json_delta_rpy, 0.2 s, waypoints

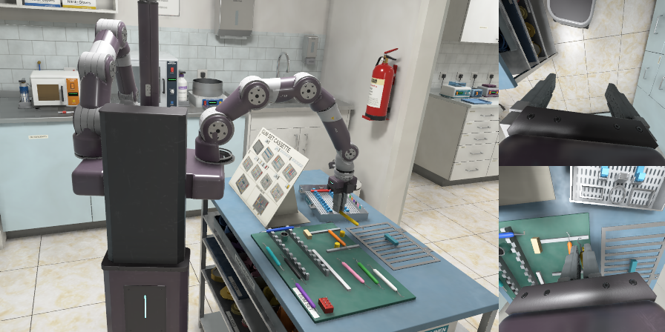R 111 -645 106, 3 -2 -100, 39 -92 3, 11. L 386 148 199, 0 0 -100, 0 100 0, 94. Base. Camera -1230 -185 776, 93 -9 -36, -7 -100 7

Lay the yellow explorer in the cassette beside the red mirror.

{"right": {"position": {"x": 41.0, "y": 1.6, "z": -0.1}, "rotation": {"roll": -0.5, "pitch": -2.1, "yaw": 9.5}, "grip": 0.00}, "left": {"position": {"x": -0.2, "y": 0.0, "z": 0.0}}}
